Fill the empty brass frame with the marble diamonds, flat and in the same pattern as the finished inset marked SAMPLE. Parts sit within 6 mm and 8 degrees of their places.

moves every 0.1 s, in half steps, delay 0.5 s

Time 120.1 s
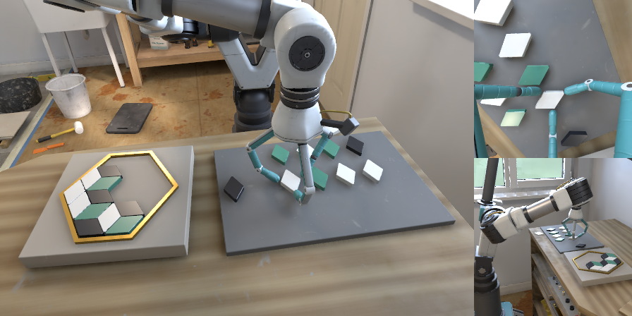C540 R522616362500600501421500438048t500469668i526515668m473515669e437521390

Rt500506496i492496495m508496495
Rt500508495i489494494m510494494
Rt500502499i495497499m505497499
Ri495497498m505497498
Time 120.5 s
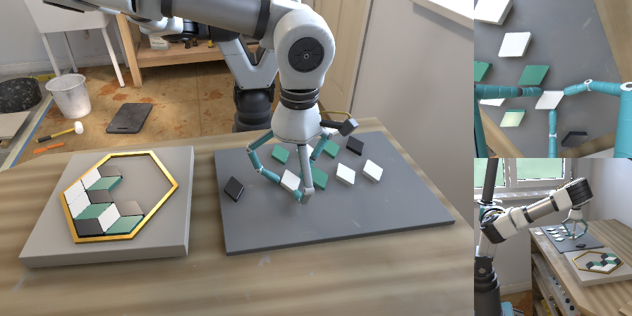C540 R522617362500600500421500438040t500474668i523513668m477513668e437521390

Rt500502500i494497498m506497498
R503500502t500503499i493497497m507497497
hold
Rt500505498i492495496m509496496
hold
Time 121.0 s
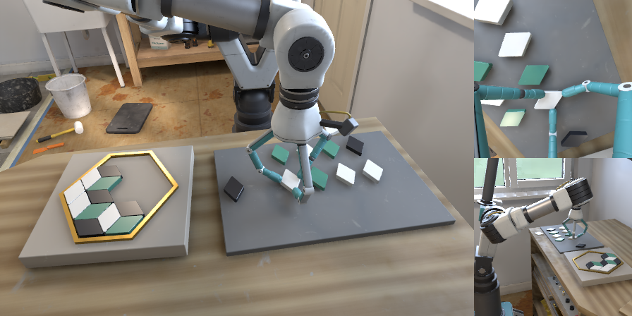C540 R522616362500600501421501438036t500477665i522512666m478512666e437521390

R503494502t500506497i490495495m510495495
R503486502
R496478502
R484474501
R464476499500502500500
R441480498
R416482495500504500500e429498529
R395482493
R381482493499504502500
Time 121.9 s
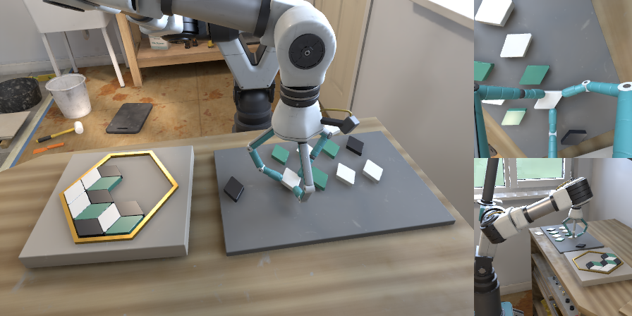C540 R521614362500600500421500438036t500477665i522512666m478512666e436520390

R374484493
R372484492499504502500e402518554
R374484493e406518559
R375484491502504501500t500504498i491495496m509495496
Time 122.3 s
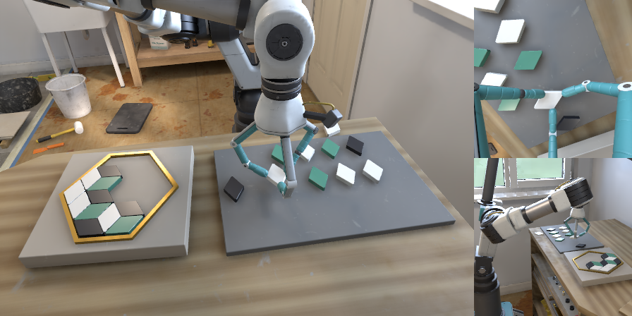C540 R508611361501600500420501440036t500477665i522512666m478512666e424519395

R375486491502504501500t500503499i493496497m507496497
R375488491
R374490493499504502500i493497497m507497497e425534563
R376492492499504502500e433532561
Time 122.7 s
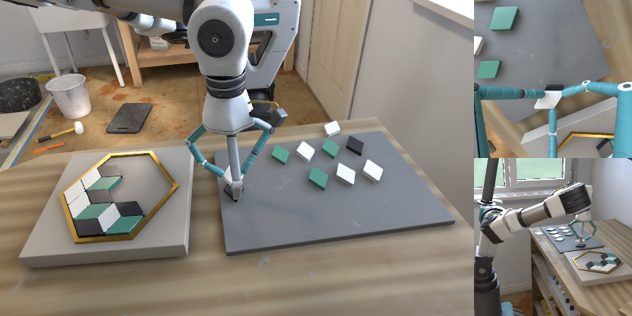C540 R486608359501600500419500441036t500477665i522512666m478512666e407522404

R382492494501504503500
R400494494501504503500
R420494496
R448494498
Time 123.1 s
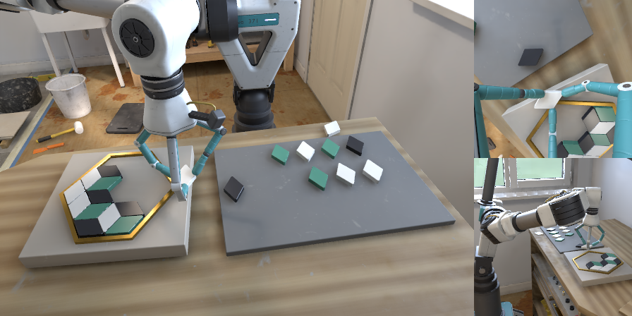C540 R464607357501600500418501443036t500477666i522512666m478512666e392527415

hold
hold
hold
hold
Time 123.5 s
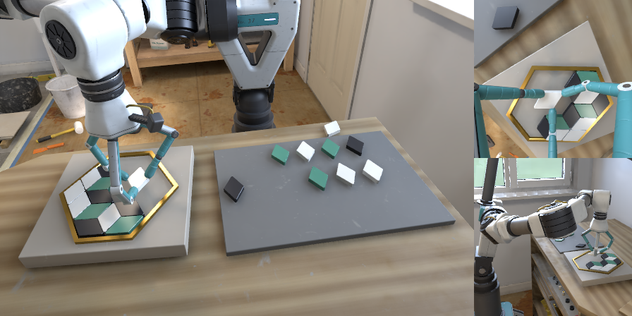C540 R446606355501600500417501445036t500477666i522512666m478512666e383532424

R502506501500502500500
R499514502
R499518502
R499516502
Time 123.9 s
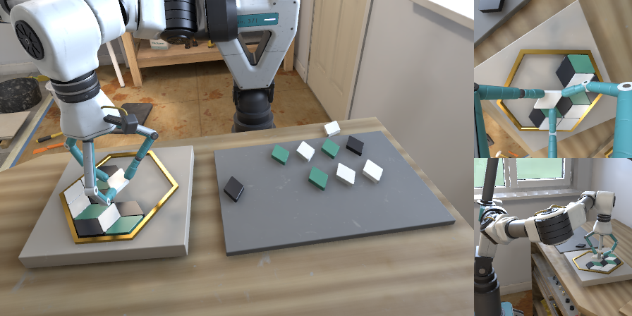C540 R442606355500600500417500445036t500477666i522512666m478512666e382533425

R500512500
R497510501t500503499i495498498m505498498
R499506502t500501499i498499499m502499499
R499502502t500499500i501500500m499500500
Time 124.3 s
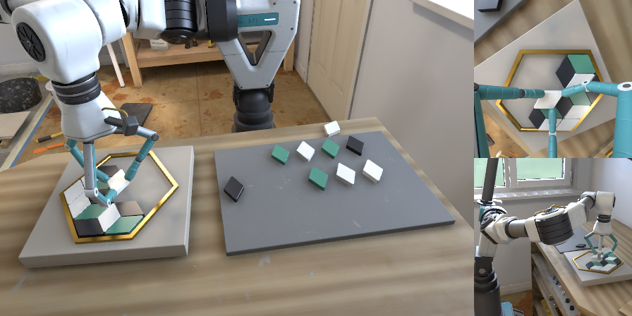C540 R442608355500600500416500445036t500477666i522512666m478512666e382534425

Rt500498500i501501500m499501500
Rt500498500i502501500m498501500
Rt500495502i504503502m496503502
Rt500495503
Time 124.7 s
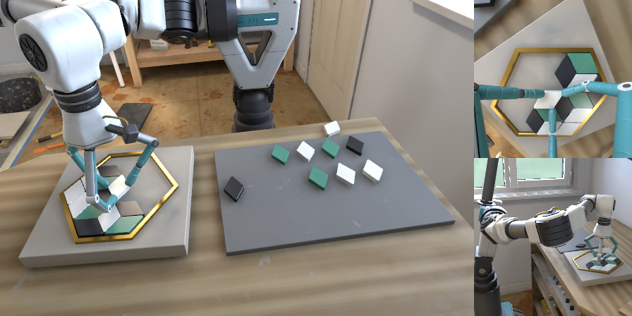C540 R441610355500600500416500445036t500477666i522512666m478512666e381535425

Ri503502502
Rm498502501
Ri502501501m498502501
Ri502502501
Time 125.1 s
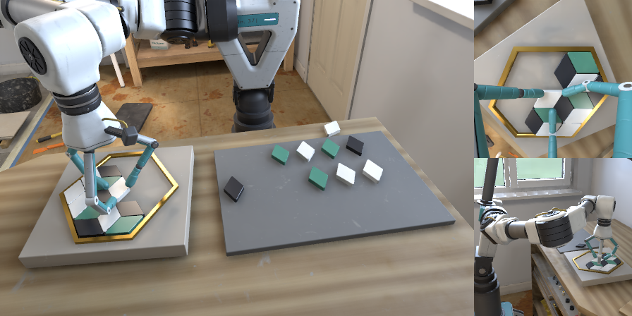C540 R441610355500600500416500445040t500474666i523513666m477513666e381536425

Rm498501502
Rm498501502
Ri502501502
Rm498501502
hold
Ri502501501
R501494503
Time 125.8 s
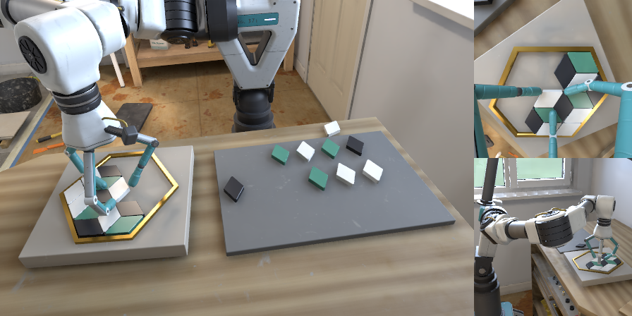C540 R441610355500600500416500445048t500470668i526515668m474515668e381535425

R502484504m498501501
R513474506i502501501e504488501
R533468513i499500500m500499500e511480495
R560470522500498500500i499499499m501499499e518472488
R588476531500496500500t500499500
R609484539500494500500
R619492543
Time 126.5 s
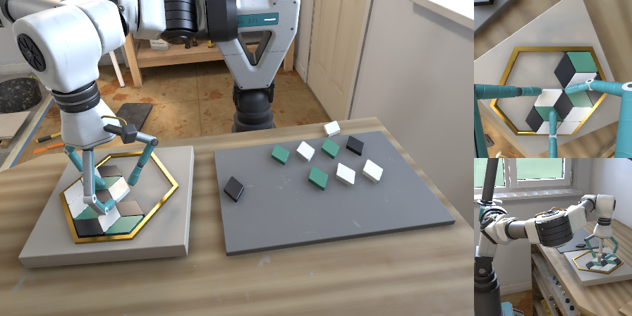C540 R442608355500600500416500446050t500470668i528516669m472516669e382535425

R623498544500496500500e550466456
R622500545500496500500e555464455
R622502545501494498500e562466453
R622504545e565470452
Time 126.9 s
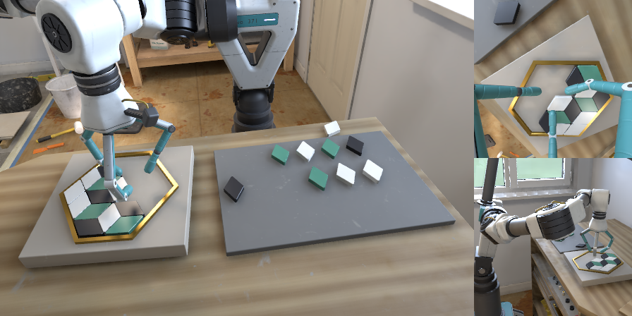C540 R456604360500600500417500444049t500469668i527515668m473515668e386529422

R620508544501496498500e570472451
R620510544498496499500e576472453
R619512546498494499500
R620512544
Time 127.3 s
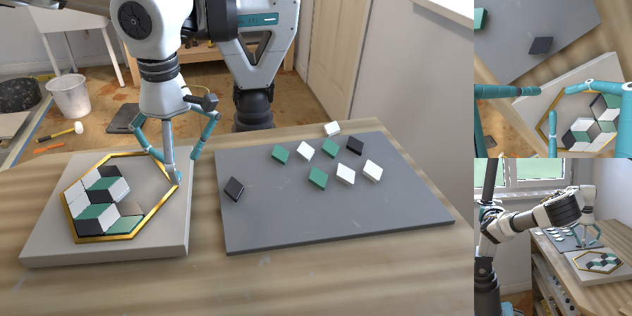C540 R477605368499600500419499441049t500469668i527515668m473515668e397522413

R616514544501494498500
R610518542
R594522536501496498500e577492466
R572524526501496498500
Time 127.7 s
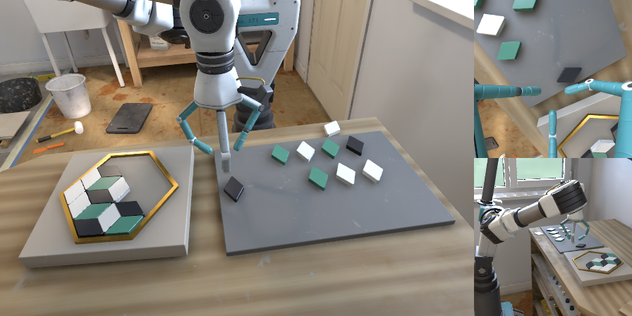C540 R497607375499600499421499439049t500469668i527515668m473515668e411516405

R546518517
hold
R508504506
hold
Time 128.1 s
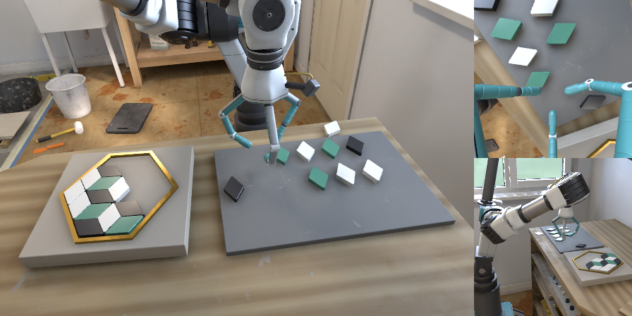C540 R515610382499600500422500437049t500469668i527515668m473515668e427514397

hold
hold
R500510500498498499500
R500520500
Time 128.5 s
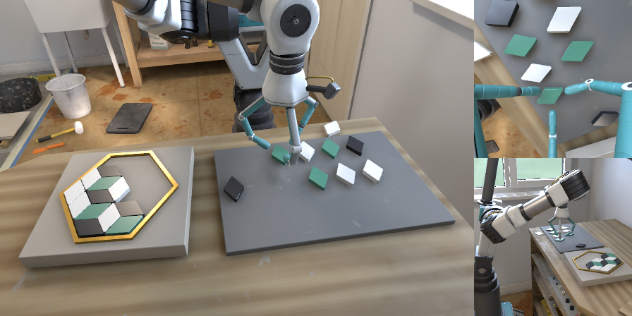C540 R519612383500600500423500436049t500469668i527515668m473515668e432513395

R500524500
R503518499
R502510501
hold
hold
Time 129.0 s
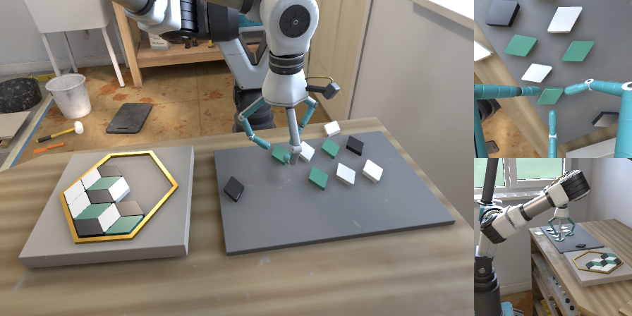C540 R519614383500600500423500436049t500469668i527515668m473515668e432514395

Rt500503499i497499499m503499499
Rt500509499i492496499m508496499
Rt500504500i497499500m503499500
Rt500503498i496498498m504498498
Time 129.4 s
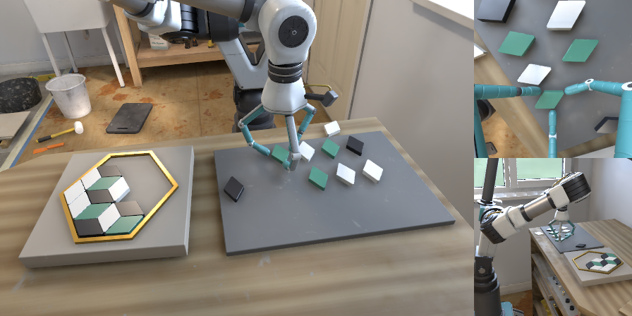C540 R519616383500600500423500436049t500469668i527515668m473515668e432516394

Rt500505496i492495496m507496496
Rt500509494i488493493m511493493
Rt500504498i493496497m507496497
Ri494497498m506497498
